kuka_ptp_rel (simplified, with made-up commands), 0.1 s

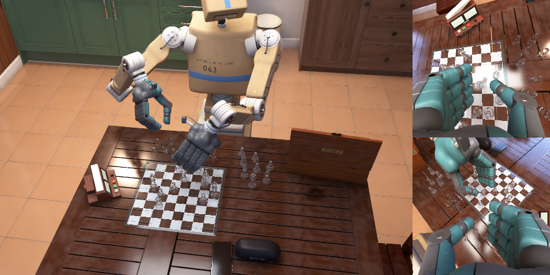R joints 48 46 117 73 -104 94, 577 -201 204, 43 44 -79, 70 -71 -1, 33, tips 0 -31 181, 43 28 184, 14 28 184, -14 28 184, -43 28 184. L joints 67 2 70 39 -101 30, 691 -73 115, 17 -56 -81, -98 1 -21, 40, tips 0 34 181, 43 -32 184, 14 -32 184, -14 -32 184, -43 -32 184. Torso joints 321. Camera 1947 221 1353, -74 -12 -66, -14 99 -2

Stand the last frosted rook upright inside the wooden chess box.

R: GRIP(33.1)
L: PTP_REL {A1 0.04, A2 0.00, A3 -0.39, A4 -0.04, A5 0.28, A6 -0.21}
L: GRIP(39.8)
